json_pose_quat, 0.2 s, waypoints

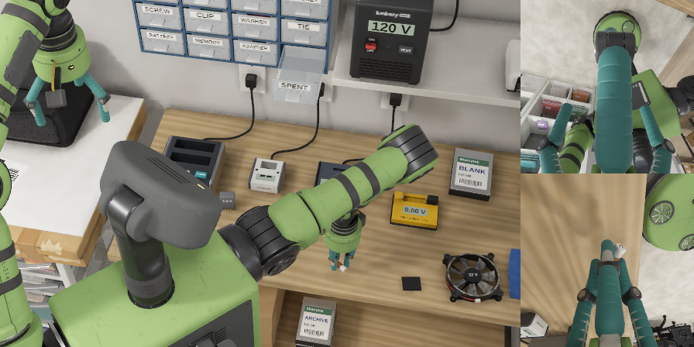R 199 -497 48, 0 0 -100, -94 33 0, 21. L 348 -39 680, 0 0 -100, 0 -100 0, 102. Camera -547 178 1529, 55 -34 -76, -55 -83 -2
{"right": {"position": [0.199, -0.497, 0.048], "rotation": [0.000, -0.578, 0.816, -0.002], "gripper": 0.021}, "left": {"position": [0.348, -0.039, 0.680], "rotation": [0.000, 1.000, 0.001, 0.000], "gripper": 0.102}}

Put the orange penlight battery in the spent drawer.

{"right": {"position": [0.235, -0.496, 0.148], "rotation": [0.000, -0.581, 0.814, 0.000], "gripper": 0.000}, "left": {"position": [0.347, -0.038, 0.681]}}
